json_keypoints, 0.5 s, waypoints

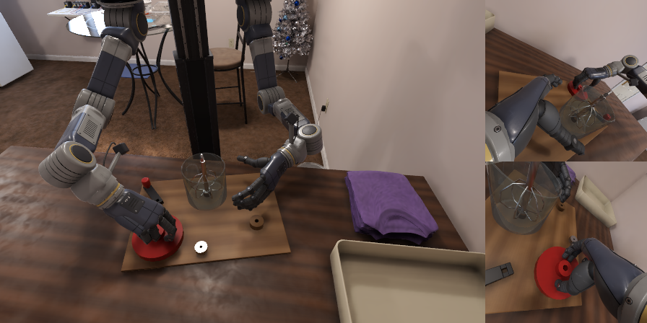R 645 -217 40, 0 0 -100, 50 86 0, 49, tips 15 15 124, 24 79 125, 6 79 125, -10 40 66, -21 39 59. L 576 1 87, -33 -89 -31, -94 35 0, 96, tips 15 28 114, 21 -121 114, 4 -122 116, -12 -123 111, -29 -118 91. Base. Camera 1004 -111 556, -70 21 -68, 29 96 0
{"right": {"points": [644.4, -217.5, 159.6, 627.3, -247.1, 39.5, 662.0, -187.4, 39.7], "thumb": [15.2, 14.5, 124.4], "index": [23.7, 78.5, 125.3], "middle": [6.0, 78.6, 125.1], "ring": [-9.9, 40.2, 66.0], "little": [-21.4, 38.9, 59.5]}, "left": {"points": [615.3, 108.3, 124.4, 521.2, 21.4, 87.6, 630.0, -18.8, 87.3], "thumb": [15.1, 27.8, 114.1], "index": [21.2, -121.1, 114.1], "middle": [4.0, -122.1, 115.6], "ring": [-12.5, -122.6, 111.4], "little": [-28.6, -118.4, 90.7]}, "base": [0.0, 0.0, 0.000]}

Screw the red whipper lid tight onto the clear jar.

{"right": {"points": [645.0, -217.2, 159.7, 631.9, -240.0, 39.6, 658.8, -193.7, 39.8], "thumb": [15.4, 21.7, 124.4], "index": [23.7, 69.1, 125.3], "middle": [6.0, 69.2, 125.1], "ring": [-9.8, 40.2, 66.5], "little": [-20.7, 39.0, 59.5]}, "left": {"points": [596.4, 59.8, 109.5, 503.0, -28.0, 72.8, 612.0, -67.5, 73.2], "thumb": [15.2, 28.0, 113.5], "index": [21.1, -121.1, 114.0], "middle": [4.0, -122.0, 115.7], "ring": [-12.5, -122.5, 111.5], "little": [-28.3, -118.5, 90.5]}, "base": [-0.1, 0.2, 0.000]}
